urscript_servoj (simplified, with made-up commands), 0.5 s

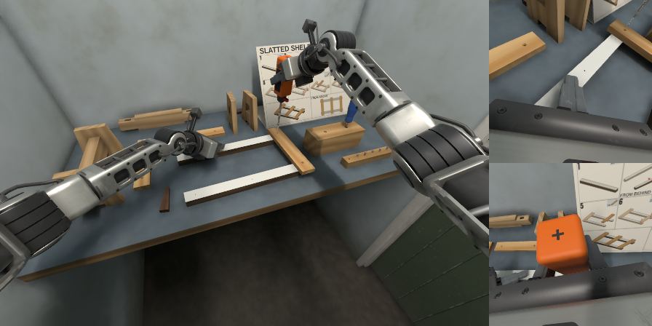R joints 72 17 -39 51 -127 56 -9, 749 -156 224, 74 35 -58, 42 -91 0, 42. L joints 59 20 -67 60 -113 30 -9, 673 41 37, 63 -53 -56, -64 -77 0, 0. Torso joints 377. Base. Camera 123 -5 457, 74 -5 -68, -6 -100 0
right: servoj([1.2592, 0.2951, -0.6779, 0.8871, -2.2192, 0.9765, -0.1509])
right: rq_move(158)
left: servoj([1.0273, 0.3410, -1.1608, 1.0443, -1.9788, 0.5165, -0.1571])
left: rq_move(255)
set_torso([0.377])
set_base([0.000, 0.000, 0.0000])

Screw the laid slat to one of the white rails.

right: servoj([1.2320, 0.2978, -0.6822, 0.8924, -2.2209, 0.9521, -0.1536])
right: rq_move(252)
left: servoj([1.0263, 0.3374, -1.1642, 1.0331, -1.9739, 0.5227, -0.1631])
set_base([0.000, 0.000, -0.0003])
